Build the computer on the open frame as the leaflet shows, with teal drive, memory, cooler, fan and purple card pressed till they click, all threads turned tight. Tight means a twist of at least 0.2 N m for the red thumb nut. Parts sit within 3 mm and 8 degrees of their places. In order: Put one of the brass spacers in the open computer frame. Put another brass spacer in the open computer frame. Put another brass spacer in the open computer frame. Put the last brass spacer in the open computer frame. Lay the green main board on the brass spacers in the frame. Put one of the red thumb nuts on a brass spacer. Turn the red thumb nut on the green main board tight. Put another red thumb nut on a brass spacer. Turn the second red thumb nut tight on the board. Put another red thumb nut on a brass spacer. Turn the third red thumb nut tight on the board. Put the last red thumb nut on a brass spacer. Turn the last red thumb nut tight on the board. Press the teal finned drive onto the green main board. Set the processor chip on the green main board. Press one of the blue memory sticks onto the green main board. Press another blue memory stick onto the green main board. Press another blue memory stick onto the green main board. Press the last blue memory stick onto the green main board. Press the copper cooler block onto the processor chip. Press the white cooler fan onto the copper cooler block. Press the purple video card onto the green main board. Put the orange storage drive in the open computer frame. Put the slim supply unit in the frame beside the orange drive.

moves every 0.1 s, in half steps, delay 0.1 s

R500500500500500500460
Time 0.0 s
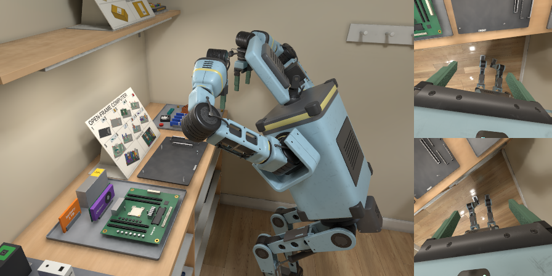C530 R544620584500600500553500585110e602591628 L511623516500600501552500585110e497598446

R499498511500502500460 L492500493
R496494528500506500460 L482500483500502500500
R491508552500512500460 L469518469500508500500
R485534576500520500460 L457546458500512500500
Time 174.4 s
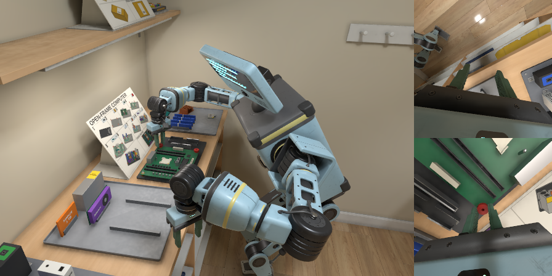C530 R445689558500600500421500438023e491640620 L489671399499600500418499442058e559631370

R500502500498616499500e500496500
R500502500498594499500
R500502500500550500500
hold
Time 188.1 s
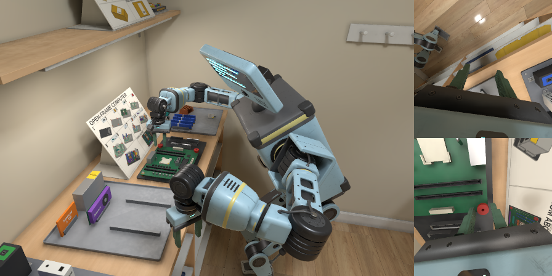C530 R445689558500600500400500501034e491640620 L489672399499600500418499442058e559631370

R500502500500388500500
R500500500500388500500
R500500500500388500500e500496500
R500500500500388500500
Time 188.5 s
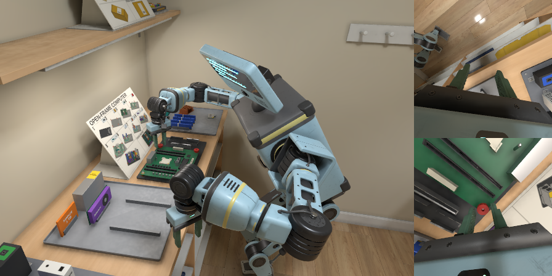C530 R445689558500600500429500430034e491640620 L489672399499600500418499442058e559631370

R500500500500388500500
R500500500500386500500
R500500500500388500500
R500500500500388500500e500494500
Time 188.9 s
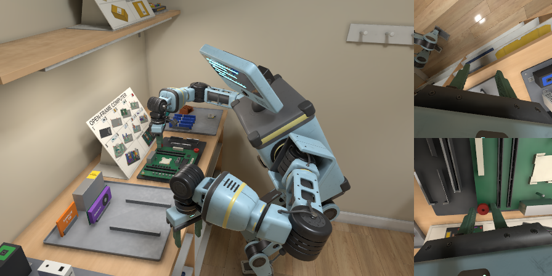C530 R445689558500600500505500400034e491640620 L489672399499600500418499442058e559631370

R500500500500388500500
R500498500498388499500
R502500501498388499500
R500500500500386500500
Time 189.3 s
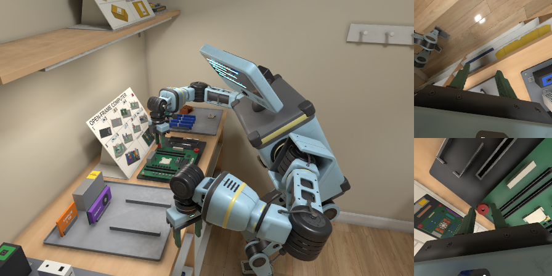C530 R445689558501600500577500436034e491640620 L489672399499600500418499442058e559631370

R500500500500388500500e500496500
R500500500500388500500
R499500502500388500500
R500502500500386500500
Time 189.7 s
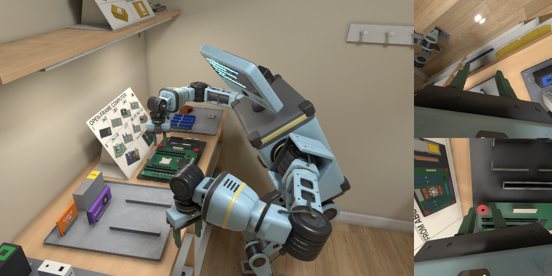C530 R445689558501600500599499514034e491640620 L489672399499600500418499442058e559631370

R500500500500388500500
R500500500500388500500e500496500
R500500500500388500500
R500500500500388500500
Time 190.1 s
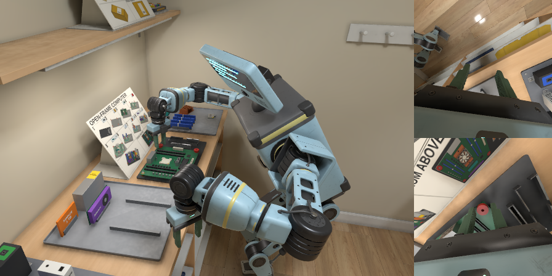C530 R445689558500600501547499588034e491640620 L489671399499600500418499442058e559631370

R500500500500388500500
R500500500498386499500e500496500
R500500500500386500466
R500498500500416500500
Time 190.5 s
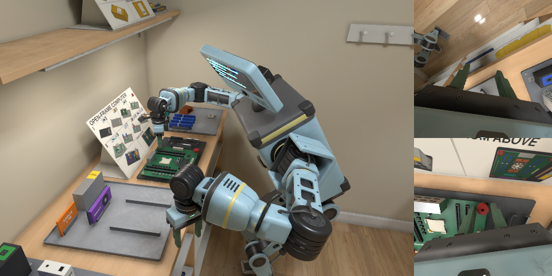C530 R445690558501600500476500597034e491640620 L489672399499600500418499442058e559630370

R500500500500462500500
R499500502500492500500
hold
R500500500500530500500
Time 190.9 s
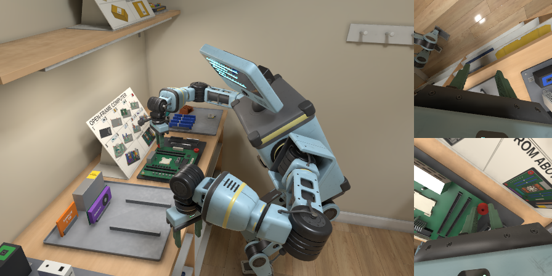C530 R445689558500600500442500581024e491640620 L489672399499600500418499442058e559630370

R500500500500576500500
R500500500500606500500
R499500502500614500500e500496500
R499500502500614500500
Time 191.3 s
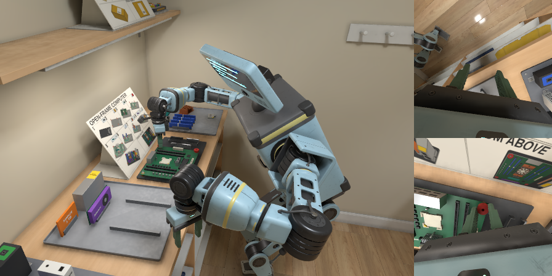C530 R445689558500600500496500600024e491640620 L489672399499600500418499442058e559630370

R499500502500614500500
R499500502500614500500
R499500502500616500500e500496500
R499500502500616500500
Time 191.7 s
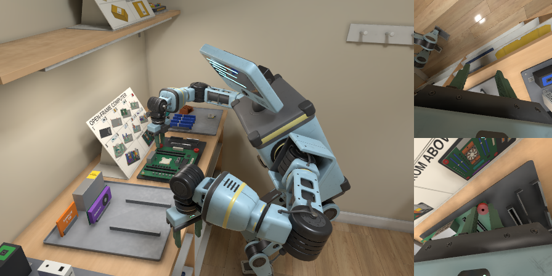C530 R445689558500600500564500577024e491640620 L489672399499600500418499442058e559630370

R499500502500616500500
R499500502500616500500
R499500502500616500500
R499500502500614500500e500496500
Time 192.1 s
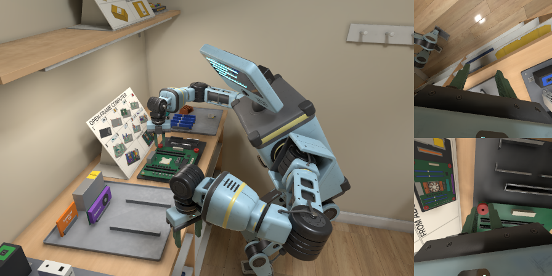C530 R445689558500600500600500502024e491640620 L489672399499600500418499442058e559630370

R501500503501614498500
R501500503501616498500
R502500501501616498500
R500500500500616500500
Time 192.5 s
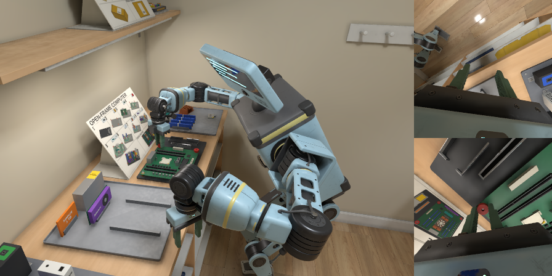C530 R445689558500600500568500426024e491640620 L489672399499600500418499442058e559630370

R500500500500614500500e500496500
R502500501500614500500
R502500501500616500500
R500500500500616500500
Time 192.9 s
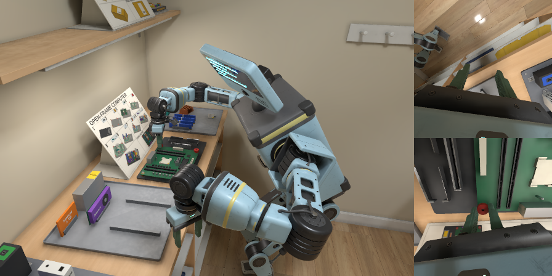C530 R445690558500600500489500401024e491640620 L489672399499600500418499442058e559630370

R499500502500616500500e500496500
R499500502500616500500
R499500502500592500500
R500500500500548500500
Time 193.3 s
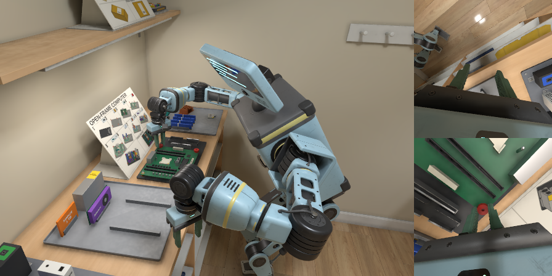C530 R445690558500600500419500442023e491640620 L489672399499600500418499442058e559630370

R500500500
hold
hold
R500500500500504500511
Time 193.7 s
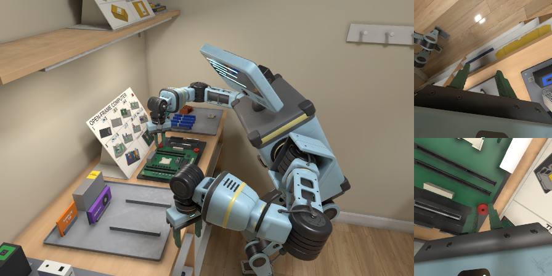C530 R445690558500600500409500458023e491640620 L489672399499600500418499442058e559630370

hold
hold
hold
R501488503500498500500
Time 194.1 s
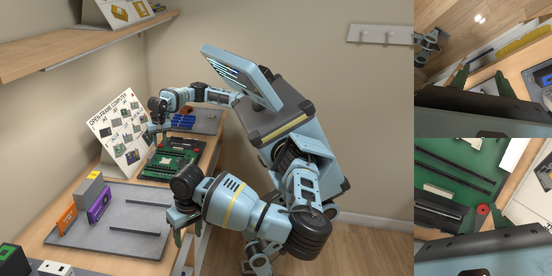C530 R445690558500600500408500460034e491640620 L489672399499600500418499442058e559630370

R502470505500492500500
R507460525498472499500
R516466557498442499500
R523480582500420500500
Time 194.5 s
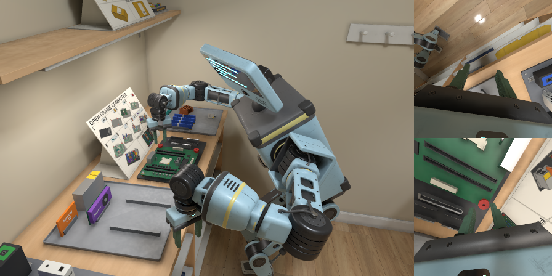C530 R446684560500600500413500451034e492638622 L489672399499600500418499442058e559630370

R524492584500408500500
R520500578500402500511e549496555
R516504573500400500500
R508504571500402500500
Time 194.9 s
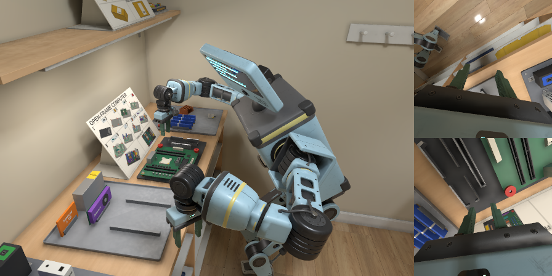C530 R451682580500600500469500405045e505638637 L489672399499600500418499442058e559630370

R502504570500402500500
R493502569502402501500
R488502567502404501500
R482504564500406500500
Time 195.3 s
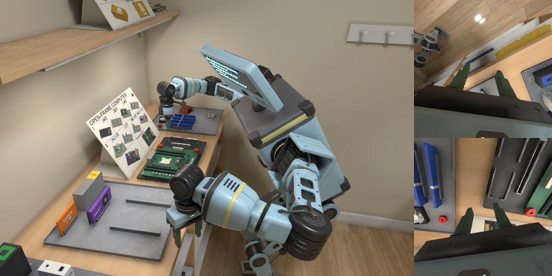C530 R451682595500600500539500408045e512639642 L489671399499600500418499442058e559630370

R475504564500408500500e511498509
R467504562500410500500e505496503
R462504563500410500500e497494498
R457508563500412500500
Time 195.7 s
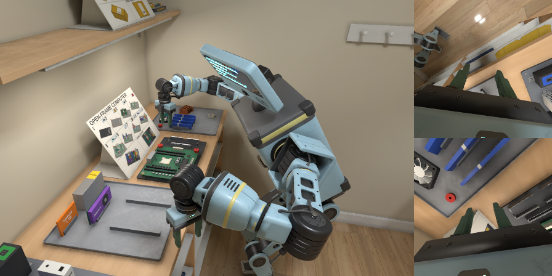C530 R445683608501600500588499452045e513638643 L489671399499600500418499442058e559630370

R455514567501422503500
R455522564501436503500
R470532545502462501500
R486534520
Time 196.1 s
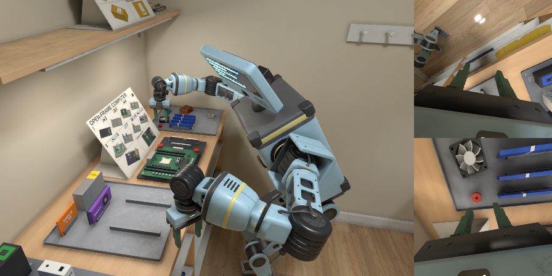C530 R436687622501600500600499503045e510640641 L489671399499600500418499442058e559631370

R495522504500496500500
hold
R501500498
hold
